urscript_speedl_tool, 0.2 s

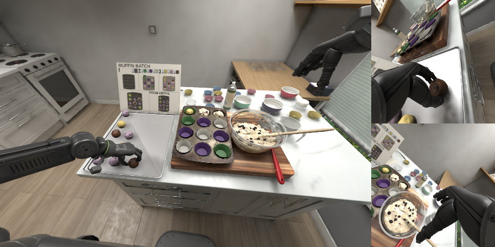R 320 147 311, 0 100 0, 11 0 99, 81, tips 13 -10 103, 18 89 104, 3 90 105, -11 90 102, -24 88 86. L -232 498 272, 1 100 0, -85 0 -52, 38, tips 12 -13 105, 20 -65 106, 5 -63 105, -8 -34 55, -18 -32 50. Base. Camera 1439, 0 70 71, 100 0 0

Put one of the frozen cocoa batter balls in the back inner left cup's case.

speedl(in_tool([0.000, 0.000, 0.000, 0.00, 0.00, 0.00]), a=5) # right
rq_move(0) # right
set_thumb([0.000, 0.000, 0.000]) # right
set_index([0.000, 0.000, 0.000]) # right
set_middle([0.000, 0.000, 0.000]) # right
set_ring([0.000, 0.000, 0.000]) # right
set_little([0.000, 0.000, 0.000]) # right
speedl(in_tool([0.000, 0.000, 0.000, 0.00, 0.00, 0.00]), a=5) # left
rq_move(181) # left
set_thumb([0.005, -0.023, -0.004]) # left
set_index([0.000, 0.007, -0.002]) # left
set_middle([0.000, 0.004, -0.005]) # left
set_ring([0.000, 0.000, -0.008]) # left
set_little([0.001, -0.002, -0.008]) # left
set_base([0.000, 0.000, 0.00])
